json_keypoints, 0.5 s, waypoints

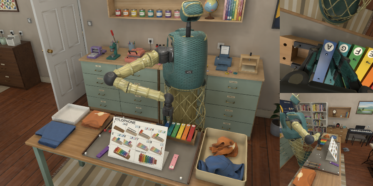R 437 -187 101, 0 -1 -100, 33 94 0, 32. Base. Camera 2045 -274 1266, -87 -7 -48, -6 100 -5
{"arm": {"points": [437.0, -186.5, 221.3, 428.5, -211.8, 101.4, 445.7, -162.3, 101.1]}, "base": [0.0, 0.0, 0.000]}

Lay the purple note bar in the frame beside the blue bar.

{"arm": {"points": [436.5, -186.5, 225.2, 425.7, -218.9, 105.3, 447.8, -155.2, 105.0]}, "base": [0.1, 0.0, 0.000]}
